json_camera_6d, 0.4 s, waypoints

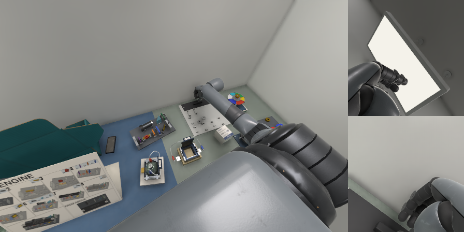R 168 -123 903, -1 59 81, -34 -76 55, 14, tips 17 32 122, 25 63 124, 6 63 124, -13 40 66. L -417 -124 -80, 39 -87 -30, 87 25 42, 96, tips 17 13 122, 29 -106 123, 6 -107 125, -18 -107 121. Base. Head -30 54. Camera 1576, 0 -59 -81
{"right": {"position": [0.168, -0.123, 0.903], "rotation": [-0.939, 0.275, -0.207, -0.344, -0.759, 0.552], "gripper": 0.014, "thumb": [0.017, 0.032, 0.122], "index": [0.025, 0.063, 0.124], "middle": [0.006, 0.063, 0.124], "ring": [-0.013, 0.040, 0.066]}, "left": {"position": [-0.417, -0.124, -0.080], "rotation": [0.292, 0.428, -0.855, 0.873, 0.245, 0.421], "gripper": 0.096, "thumb": [0.017, 0.013, 0.122], "index": [0.029, -0.106, 0.123], "middle": [0.006, -0.107, 0.125], "ring": [-0.018, -0.107, 0.121]}, "base": [0.000, 0.000, 0.000], "head": [-0.524, 0.944]}

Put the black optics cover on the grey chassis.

{"right": {"position": [0.169, -0.120, 0.906], "rotation": [-0.939, 0.276, -0.205, -0.344, -0.761, 0.550], "gripper": 0.021, "thumb": [0.017, 0.028, 0.123], "index": [0.025, 0.066, 0.125], "middle": [0.006, 0.066, 0.125], "ring": [-0.013, 0.040, 0.067]}, "left": {"position": [-0.417, -0.124, -0.080], "rotation": [0.292, 0.429, -0.855, 0.873, 0.245, 0.421], "gripper": 0.096, "thumb": [0.017, 0.013, 0.122], "index": [0.029, -0.106, 0.124], "middle": [0.006, -0.107, 0.125], "ring": [-0.018, -0.107, 0.121]}, "base": [0.000, 0.000, 0.000], "head": [-0.523, 0.943]}
